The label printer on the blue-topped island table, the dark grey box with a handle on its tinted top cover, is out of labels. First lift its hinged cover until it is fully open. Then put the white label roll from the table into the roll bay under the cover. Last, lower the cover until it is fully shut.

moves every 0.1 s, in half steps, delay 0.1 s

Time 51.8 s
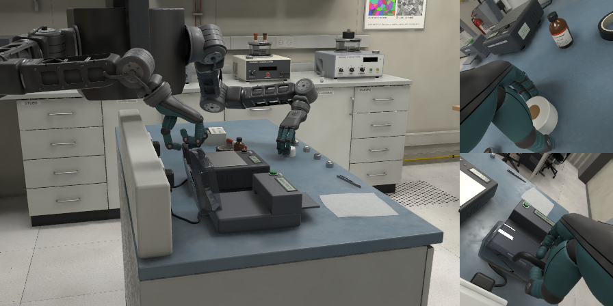C516 R474582530500600500598500522006t517531607i518561607m506543574r490540566e362539532 L549619678497600494553507585070t515496624i521411625m504410625r488410622e485582727

Rt500503500i500499501 L500502500t500497500i500504500m500502500r500502500
Rt500505500i500496501 Lt500494500i500506500m500505500r500505500
L500502500i500506500r500505500
Ri501495500 L500498500t500495500i500506500m500505500r500505500
Rt501497499i501494499 L500486500t499495500i500505500m500505500r500505500
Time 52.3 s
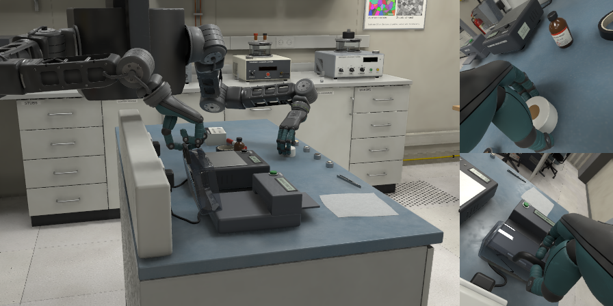C516 R474582530500600500598500522002t517535607i518559608m506543574r490540566e362539532 L549619678497600494553507585061t516491624i521416625m504414625r488414622e485583727

Rt501500498i501497498 L500468500i500505500m500505500r500505500
Rt501504497i501495496m500500498r500500498 L500450500t500496500i501505500m500505500r500505500
Rt501508496i502492495m500500497r500500497 L499434498t500496500i501505500m500505500r500505500
Ri501492495m500500497 L496416487t500496500i500505500m500505500r500505500
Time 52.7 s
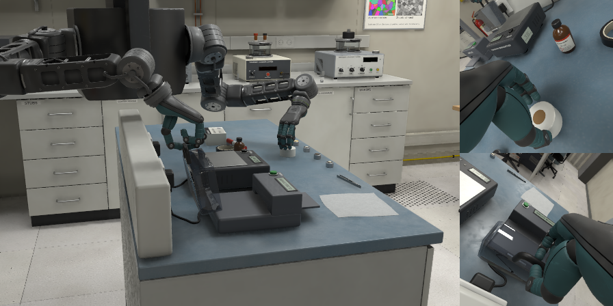C516 R474582530500600500598500522001t518534606i519557608m506543574r490540565e362539532 L549613678497600494553507585050t515486624i521422625m504420625r488420622e486581728

R500498500t500508497i501491495m500500497r500500497 L490402472500502500500t500496500i500504500m500505500r500505500
Rm500500497r500500497 L482410447t500496500i500504500m500505500r500505500
Rm500500497 L474430422500502500500t500496500i500504500m500505500r500505500
Rt501508496m500500497r500500497 L467458403498504501500t500496500i500504500m500505500r500505500
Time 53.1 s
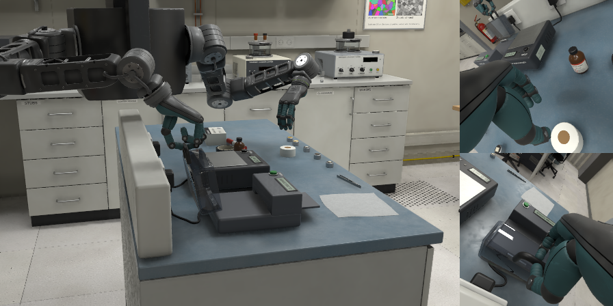C516 R474582530500600500598500522000t518536605i519556607m506543569r490540561e362539532 L547595672497600495554506584039t515482624i521428625m504427625r488426622e492579729

Rm500500497 L464480394498504501500t500496500i500504500m500505500r500505500e546502487
Rm500500497r500501497 L464494392498504501500t500496500i500504500m500505500r500505500e550500485
L464498392t500496500i500504500m500505500r500505500
Rm500501498 L463500390500504500500t500496500i500504500m499505500r500505500
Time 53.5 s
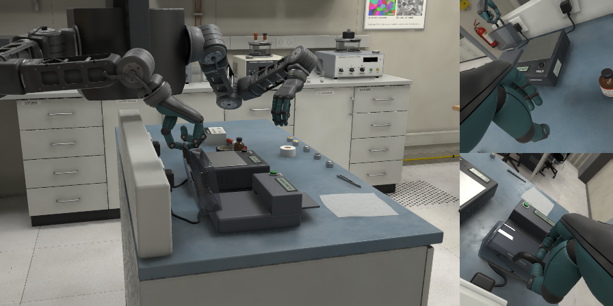C516 R474582530500600500598500522000t518536605i519556608m506544566r490540558e362539532 L540589651497600495556506583029t515477624i521433625m505433625r488432622e501580727

Rm500501498r500501499 L463500390t500496500i500504500m499505500r500505500
L465500389498504501500t500496500i500504500m500505500r500505500
L465502389t500495500i500504500m500505500r500505500
Rm500501499r499501499 L465502389497504499500t500495500i500504500m500505500r500505500
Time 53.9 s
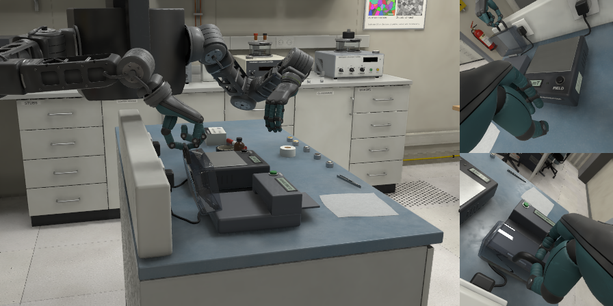C516 R474582530500600500598500522000t518536605i519556608m506544563r490542556e362539532 L533589628496600496558506581019t515472624i521438625m504439625r488439622e517579720

L465502389497504499500t500495500i500504500m500505500r500505500
L465500389498504501500t500495500i500504500m500506500r500505500
L466500393498504501500t500495500i500505500m500506500r500505500
L471502408t500495500i500505500r500504500e580442431
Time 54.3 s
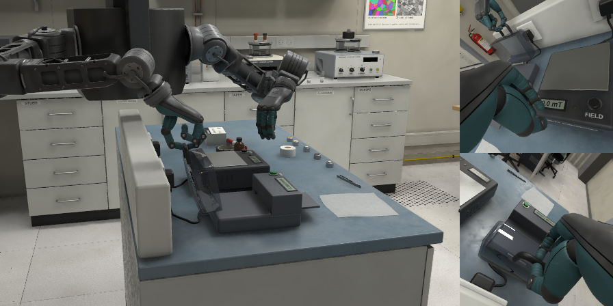C516 R474582530500600500598500522000t518536605i519556608m506545562r489543556e362539532 L525589605496600496561506579007t515466624i521443625m504445626r488445622e537573708

L479502425t500495500i500505500e566438440
L482502434497500499500t500495500i500504500e553444444
L484502434t500495500e531490435
L483502432498502501500t500497499i500503499m500501499e505546420
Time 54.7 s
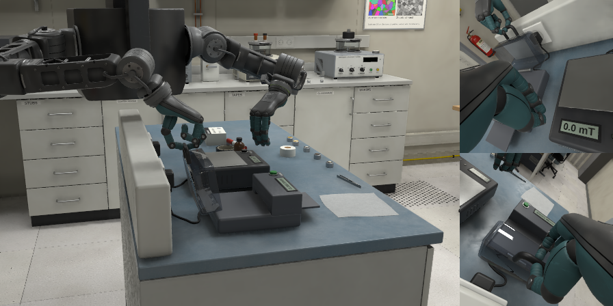C516 R474582530500600500598500522000t518536605i519556608m506545562r489543556e362539532 L520589588496600496562506578000t515461625i521448626m504450626r488449622e553560694

L476502430t500491497i499506498m500502499e487574411
L474500422t501491496i499507497e484566402
L471500406499502498500t500496499i499504499m500501500
L466500393499504498500
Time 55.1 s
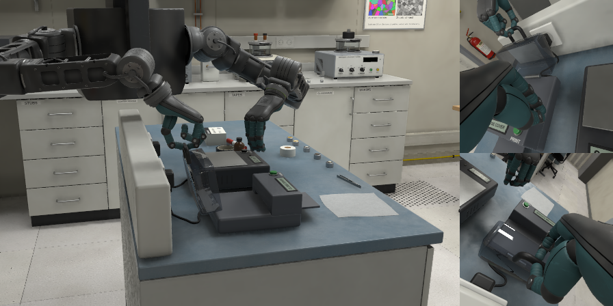C516 R474582530500600500598500522000t518536605i519556608m506545562r489543556e362539532 L515590574495600495563507578000t515458624i521449626m504451625r488449622e552571676

L463500390
L464510394t501497499i500503499
L466528400m501500500
L472550417i500502499
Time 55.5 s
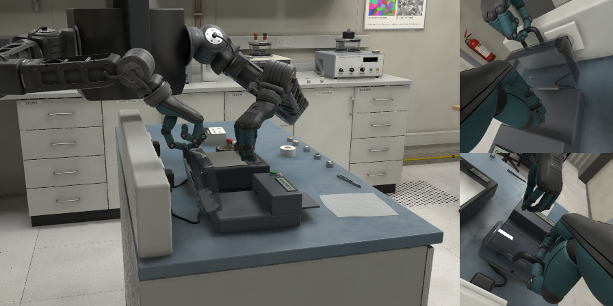C516 R474582530500600500598500522000t518536605i519556608m506545562r489543556e362539532 L508590551496600496564506576000t514459624i521449626m504451625r488449622e547578650

L482574447i500503499
L494582475t501496499
L500572494t501495499
L502550499
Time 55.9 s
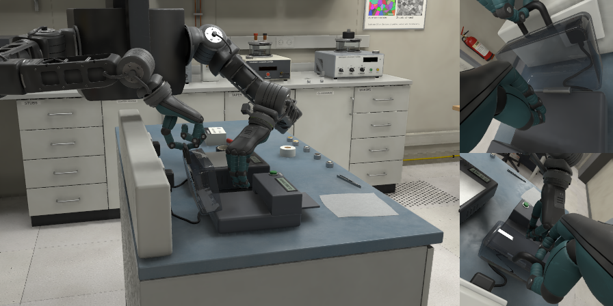C516 R474582530500600500598500522000t518536605i519556608m506545562r489543556e362539532 L504604538496600496564506576000t515459624i521449626m505450625r488449622e540582641

L503534501497502499500t500496499
L503522501t500497499
L500510500500500500500
Lt500496498
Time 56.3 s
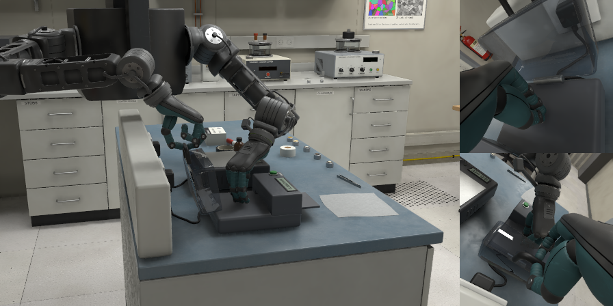C516 R474582530500600500598500522000t518536605i519556608m506545562r489543556e362539532 L504611538496600495565507576000t515459625i521449626m505450625r488449622e539584643

Lt501491497i499506498m500502499
Lt501486494i499509496m500504498
Lt502484494i499510496
Lt502486494i499509496
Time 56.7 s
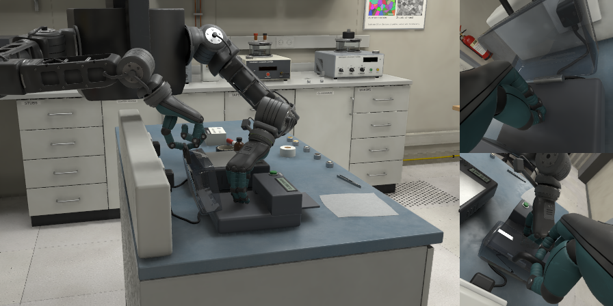C516 R474582530500600500598500522000t518536605i519556608m506545562r489543556e362539532 L504612538496600495565506576000t515457624i521449626m505451625r488449622e539584643

L500498500t501489495i499507497m500502498r500499500
L500482500t500504500i500494501m499491501r499489502
L501458502t500528502i502472503m499471503r499474502
L502430506t500542501i501460501m500461501r500464500
L506414517i500471499m500471499r501474499
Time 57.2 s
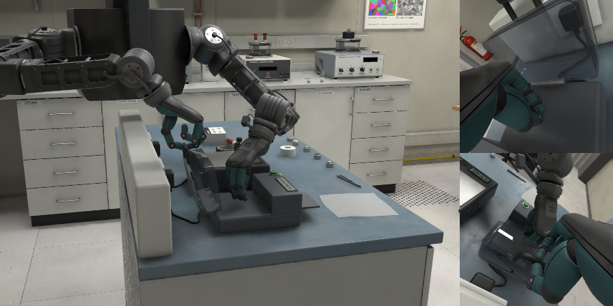C516 R474582530500600500598500522000t518536605i519556608m506545562r489543556e362539532 L504608538496600495565507576008t515463624i522441627m504440626r487437624e539583642

L515416544i499483497m501485498
L524434572m500493499r500493499
L532464595501498502500
L535486604503496501500r500497499
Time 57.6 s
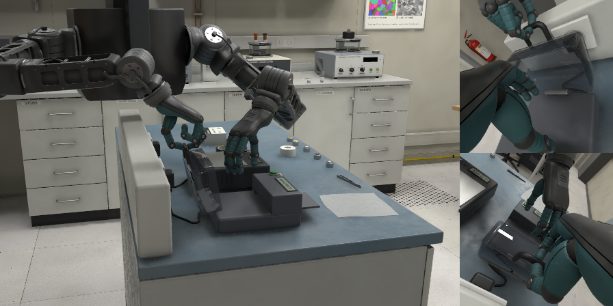C516 R474582530500600500598500522000t518536605i519556608m506545562r489543556e362539532 L507591547496600495565506576074t515498624i522409626m504410626r488411623e545579647

L534500609503494501500t501499501i499500500
L536502608
L535502604502496499500t500499500e517450627
L534500600502494499500e515426626
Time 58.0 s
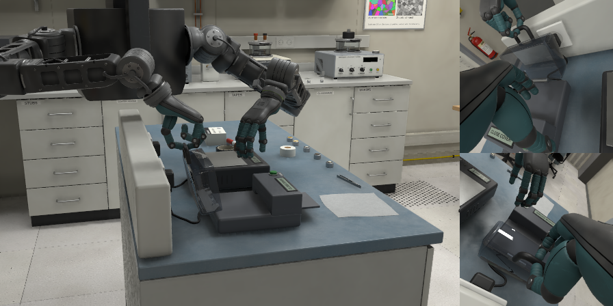C516 R474582530500600500598500522000t518536605i519556608m506545562r489543556e362539532 L514590569496600495562506578075t515498625i521408626m504408625r488408622e552572671

L527500588e508424611
L523502575e485470587
L520502567500498500500e453534568
L525502580503496501500e429564572
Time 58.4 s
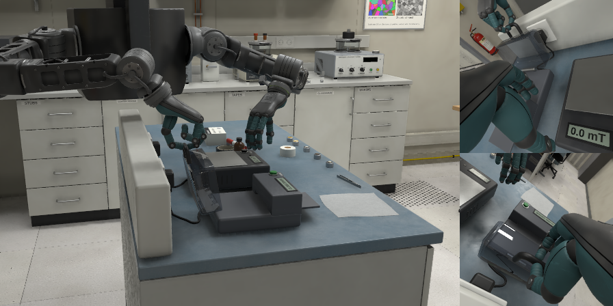C516 R474582530500600500598500522000t518536605i519556608m506545562r489543556e362539532 L520590588497600495560506580075t515498624i521408626m504408625r488408622e552561694

L533502599503494501500e411564581
L538502607502492499500
L537504610504492499500
L537504610504494499500
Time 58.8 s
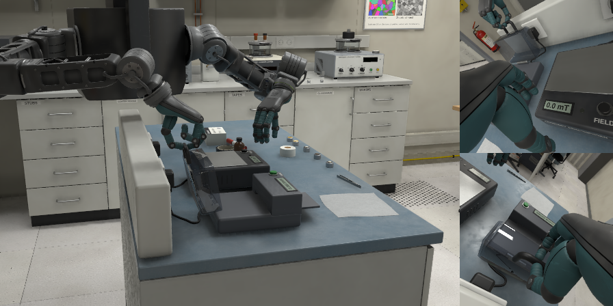C516 R474582530500600500598500522000t518536605i519556608m506545562r489543556e362539532 L526590607497600495557506582075t515498624i521408626m504408625r488408622e534573710

L539502609502494499500
L537502610502494499500
L537504610503494501500
L537504610503494501500
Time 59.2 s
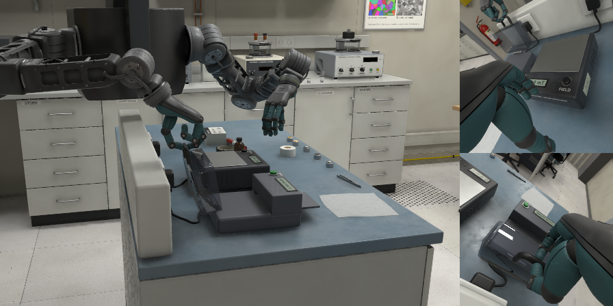C516 R474582530500600500598500522000t518536605i519556608m506545562r489543556e362539532 L534590630498600495553505585075t515498624i521408626m504408625r488408622e513579723

L539504609503494501500e433490533
L537504610502496499500e443480532
L537506610502496499500
L536518606503494501500
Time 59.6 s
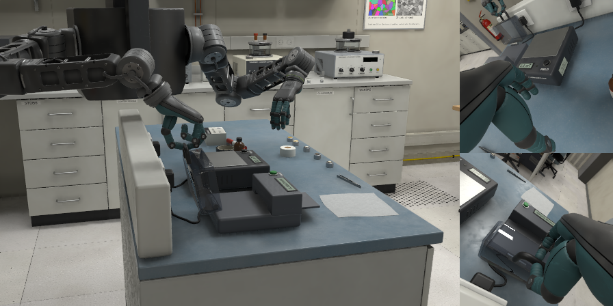C516 R474582530500600500598500522000t518536605i519556608m506545562r489543556e362539532 L542591653498600496550504587075t515498624i521408626m504408625r488408622e498577730

L534534600503494501500
L527554580
L519572555502498499500
L510570530
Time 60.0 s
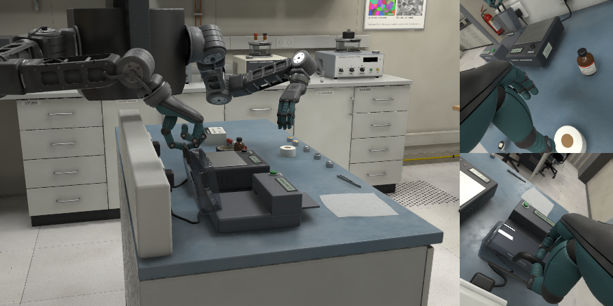C516 R474582530500600500598500522000t518536605i519556608m506545562r489543556e362539532 L548597674498600496547504588075t515498624i521408626m504408625r488408622e489576732

L503554514
L501530502502500499500
hold
hold
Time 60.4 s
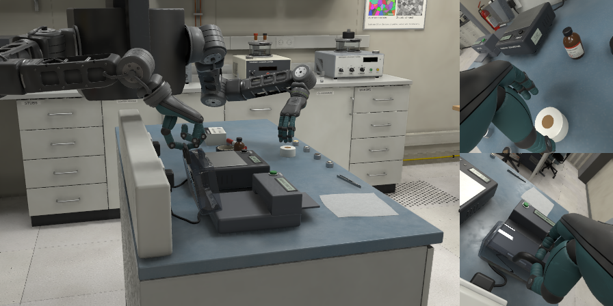C516 R474582530500600500598500522000t518536605i519556608m506545562r489543556e362539532 L550608678498600497546504589075t515498624i521408626m504408625r488408622e485578731

hold
L500518500t500497500i500502500m500503500r500503500
L500536500i500504500
L498548501t500498500i500499500m500501500
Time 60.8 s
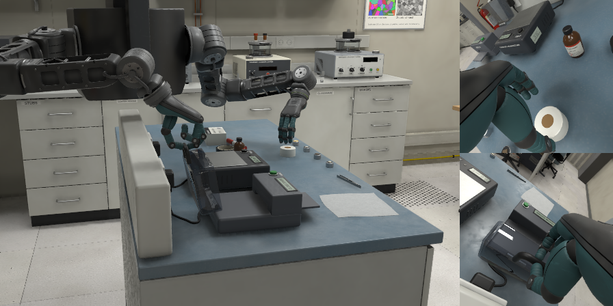C516 R474582530500600500598500522000t518536605i519556608m506545562r489543556e362539532 L550610678498600497546503589074t515497624i521408626m504409625r488408622e485578731

L498550501t500493500i500502500m500501500
L500542500t500499500m500501500
L499530498t500494500i500503500m500502500
L500516500t500503500i500501500m500501500
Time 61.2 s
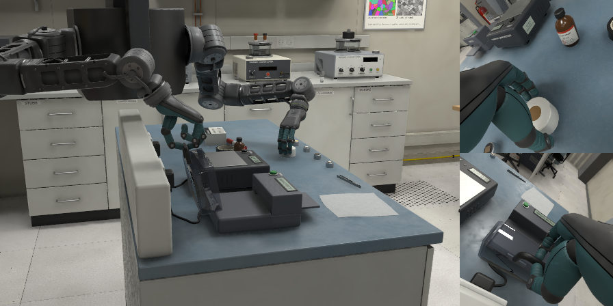C516 R474582530500600500598500522000t518536605i519556608m506545562r489543556e362539532 L550619678498600497546503589066t515492624i521411626m504411625r488411622e483580729

L500506500
hold
hold
Lt500495500i500504500m500505500r500505500
Lt500495500
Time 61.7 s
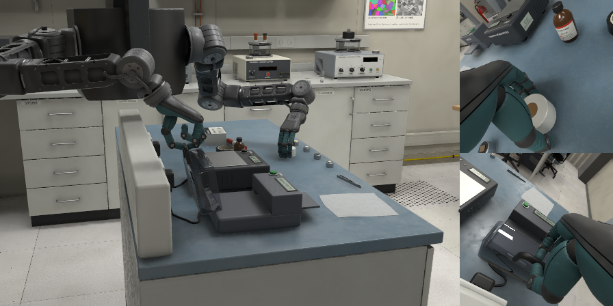C516 R474582530500600500598500522000t518536605i519556608m506545562r489543556e362539532 L550621678498600497546503589067t515494624i521412626m504412625r488411622e483581729

Lt500495500m500505500r500505500
Lt500495500i500504500m500505500r500505500
Lt500495500i500504500m500505500r500505500
Li500504500m500505500r500505500
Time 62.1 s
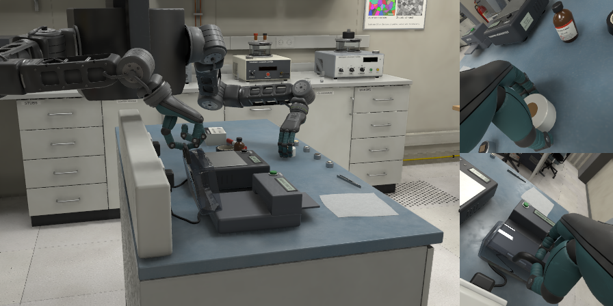C516 R474582530500600500598500522000t518536605i519556608m506545562r489543556e362539532 L550621678498600497546503589058t515490624i521416626m504418625r488417622e483581729

Lt500496500i500504500m500505500r500505500
Lt500501500i500505500m500501500r500505500
Li500505500r500505500
Li500502500r500505500
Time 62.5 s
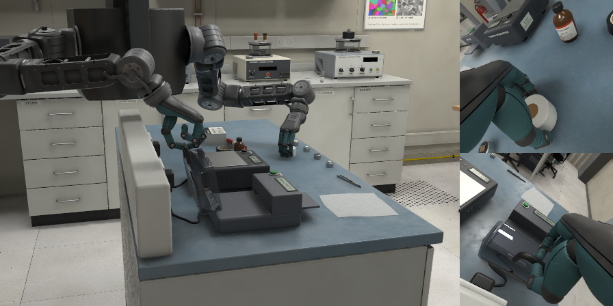C516 R474582530500600500598500522000t518536605i519556608m506545562r489543556e362539532 L550621678498600497546503589051t515487624i521421626m504422626r488423622e483581729

Lt500492499i500503499m500503499
Lt501484499i500506499m500505499
Lt501480498i500509499m500506499
Li500509499
Lt501482497i500512498m500508498r500501500
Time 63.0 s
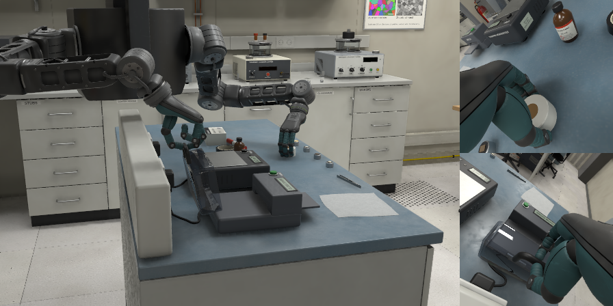C516 R474582530500600500598500522000t518536605i519556608m506545562r489543556e362539532 L550621678498600497546503589048t515486624i521423626m504422625r488428622e483581729

hold
hold
L500484500
L500464500
L500440500
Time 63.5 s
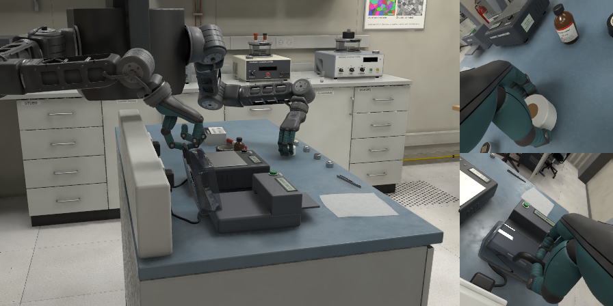C516 R474582530500600500598500522000t518536605i519556608m506545562r489543556e362539532 L550619677498600497546503589047t515486624i521423625m503423625r488429622e483580729

L499424498
L497412486500502500500
L492408471500504500500
L485416448500504500500
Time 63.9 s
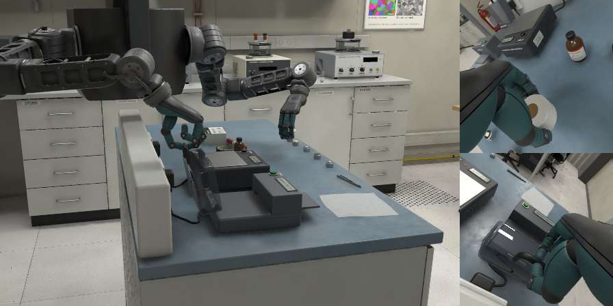C516 R474582530500600500598500522000t518536605i519556608m506545562r489543556e362539532 L549603676499600497547503588047t515486624i521423625m503423625r488429622e486578731

L476434428500504500500e542492501
L470460411498504501500e542496494
L466480404498506501500
L466492400498506501500
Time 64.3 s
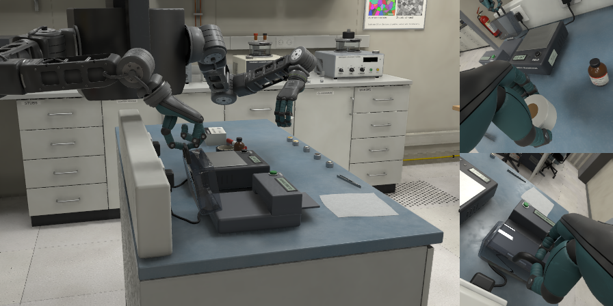C516 R474582530500600500598500522000t518536605i519556608m506545562r489543556e362539532 L544591660499600498550503587047t515486624i521423625m503423625r488429622e495576731

L466496400500506500500
L466498400500504500500
L466498400498504501500
L466498400498506501500
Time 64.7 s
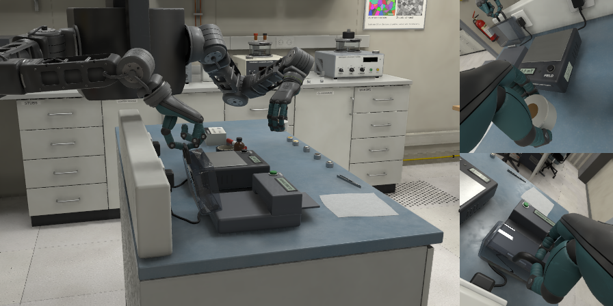C516 R474582530500600500598500522000t518536605i519556608m506545562r489543556e362539532 L537590639498600498553502585047t515486624i521423625m503423625r488429622e507577727

L466498400497506499500
L468498399497504499500e591476457
L468500399498504501500
L468500399498506501500
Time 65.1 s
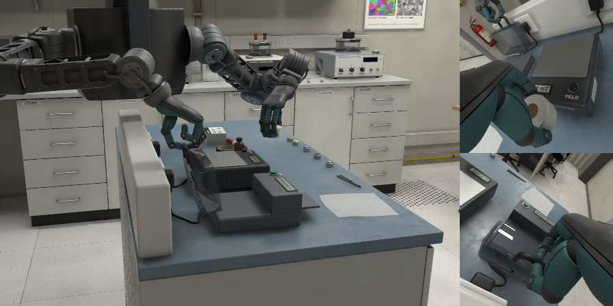C516 R474582530500600500598500522000t518536605i519556608m506545562r489543556e362539532 L530590618498600498556502583047t515486624i521423625m503423625r488429622e525574719

L468498399498506501500
L469498403497506499500
L471498408497504499500
L478500427498504501500e573400433
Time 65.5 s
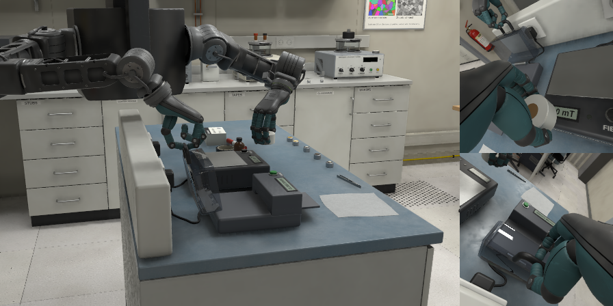C516 R474582530500600500598500522000t518536605i519556608m506545562r489543556e362539532 L523590597498600498560502580047t515486624i521423625m503423625r488429622e546563705

L488500451498502501500e549410456
L495500466e525456468
L494500468e509508465
L490500465
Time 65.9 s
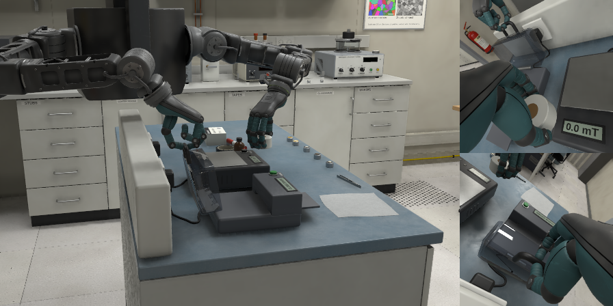C516 R474582530500600500598500522000t518536605i519556608m506545562r489543556e362539532 L520590587498600498561503579047t515486624i521423625m503423625r488429622e557546694

L489500466
L485500455500502500500
L478500429500504500500
L468498405500504500500
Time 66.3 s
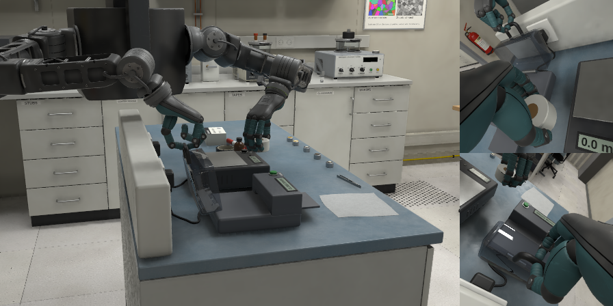C516 R474582530500600500598500522000t518536605i519556608m506545562r489543556e362539532 L517590579498600498562503578047t515486624i521423625m503423625r488429622e557557684

L464498398499504498500
L466498398499504498500
L466500400i499511498m501507499
L467508403498502501500
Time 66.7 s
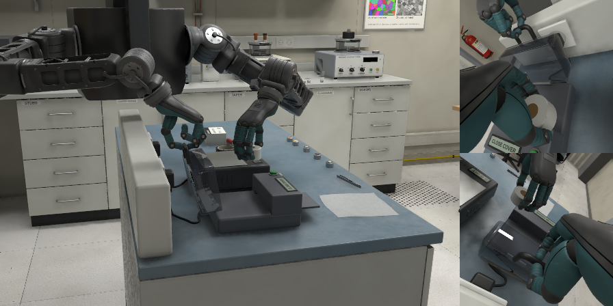C516 R474582530500600500598500522000t518536605i519556608m506545562r489543556e362539532 L510590557498600498564503576047t515486624i521423625m503423625r488429622e552572659

L470528411
L475552426
L484574453499500498500
L492578477
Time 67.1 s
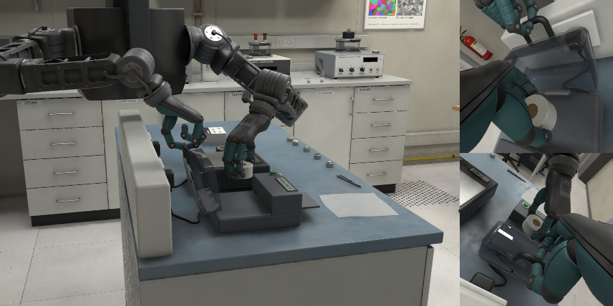C516 R474582530500600500598500522000t518536605i519556608m506545562r489543556e362539532 L504597540497600498565503576048t515486624i521423625m504423625r488429622e545576641

L498566494
L502546499
L503534501
L501522502
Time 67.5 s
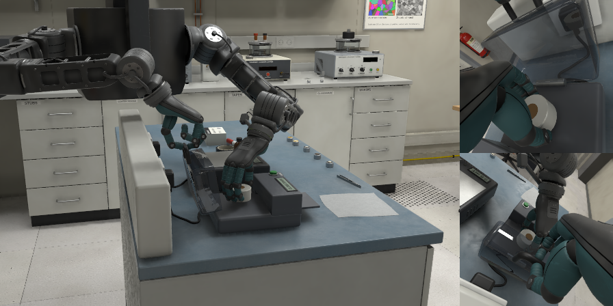C516 R474582530500600500598500522000t518536605i519556608m506545562r489543556e362539532 L504609538498600498565503576048t515486624i521423625m504423625r488429622e542580641

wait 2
Lt501485498i499509499m501506499
L500502500t500494500i500503500m500502500
Lt500501500i500499500m500499500r500499500
Lt500503500i500497500m500497500r500497500
Lt500505500i500495500m500495500r500494500
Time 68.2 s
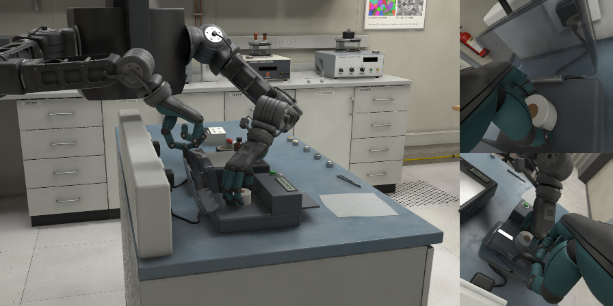C516 R474582530500600500598500522000t518536605i519556608m506545562r489543556e362539532 L503611538498600498565503576049t515487625i521422626m504422626r488429622e541581642

Lt500511500i500488500m500488500r500483500
Lt500511500i500491500m500491500r500486500
Lt500510499r500489500
hold
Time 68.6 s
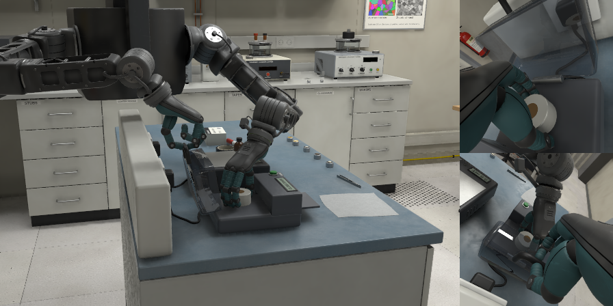C516 R474582530500600500598500522000t518536605i519556608m506545562r489543556e362539532 L503611538498600498565503576068t515495625i521412626m504412626r488415622e541581641

hold
L500498500t500499500
L500488500t500492501i500503500m500502499
L500474500t500485501i500506500m500504499
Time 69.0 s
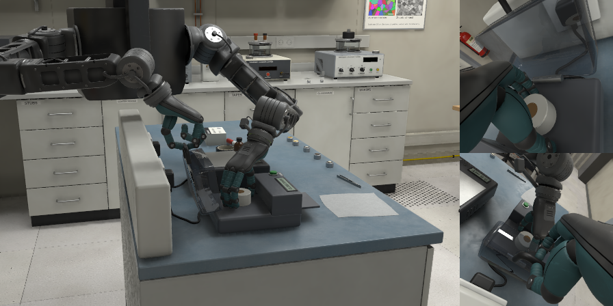C516 R474582530500600500598500522000t518536605i519556608m506545562r489543556e362539532 L503612538498600498565503576074t515500624i521411626m504411626r488411622e541581642

L502462499t500497501i500499500m500500499
L500452500t500502500i500497500m500498501
L503436501m500498501
L509418503i500499500
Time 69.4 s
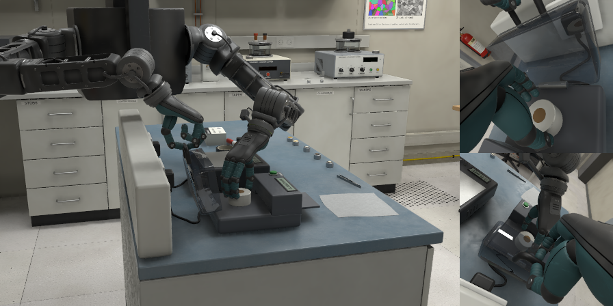C516 R474582530500600500598500522000t518536605i519556608m506545562r489543556e362539532 L504605538498600498565503576066t515493625i521412626m504412625r488411622e542579640

L526412514
L541414528
L560430541
R501498502 L574450549
